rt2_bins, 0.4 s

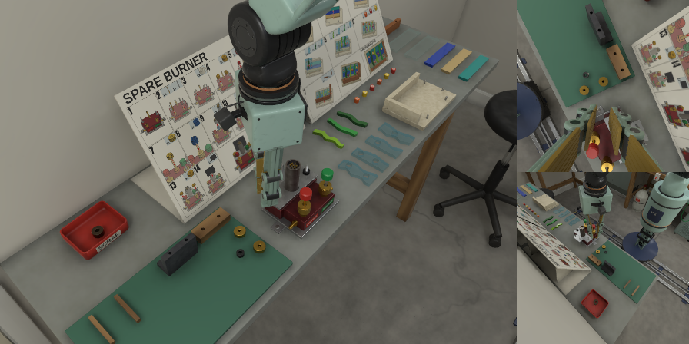R 761 -122 127, 0 -1 -100, 84 -54 1, 25. Camera 408 293 753, 46 -51 -73, -74 -67 0

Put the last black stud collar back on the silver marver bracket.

0 124 181 89 127 128 124 218
